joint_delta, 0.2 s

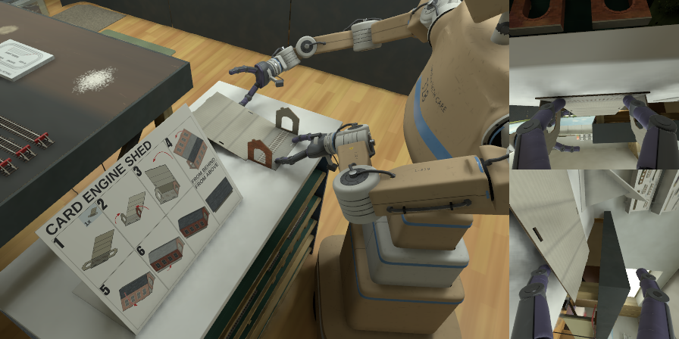R joints 38 46 -40 65 -22 32 45, 591 -297 89, 71 70 -10, 7 7 99, 126, tips 0 -75 146, 0 74 147. L joints 66 -3 -105 94 -16 -72 17, 418 -107 14, 74 -38 -56, 47 88 1, 89, tips 0 53 146, 0 -52 147. Torso joints 463. Base. Camera 460 737 807, 5 -69 -72, -100 -6 0

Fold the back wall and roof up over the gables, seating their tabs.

R504497505524498469509500t500500500i500499500 L497500495488506515505497t500497500i500499501 B500500500
